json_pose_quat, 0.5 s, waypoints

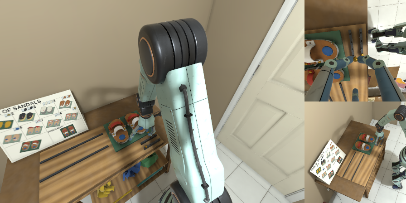R 311 -187 124, -1 0 -100, -57 82 0, 71, tips 0 -14 147, 12 7 147, -88 51 135. Base. Camera 24 142 737, 46 -61 -65, -80 -60 0
{"arm": {"position": [0.311, -0.187, 0.124], "rotation": [0.004, 0.299, -0.954, -0.001], "gripper": 0.071, "thumb": [0.000, -0.014, 0.147], "index": [0.012, 0.007, 0.147], "middle": [-0.088, 0.051, 0.135]}, "base": [0.000, 0.000, 0.000]}

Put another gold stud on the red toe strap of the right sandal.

{"arm": {"position": [0.464, -0.280, 0.117], "rotation": [0.003, 0.343, -0.939, -0.001], "gripper": 0.068, "thumb": [0.000, -0.012, 0.146], "index": [0.010, 0.005, 0.146], "middle": [-0.089, 0.052, 0.135]}}
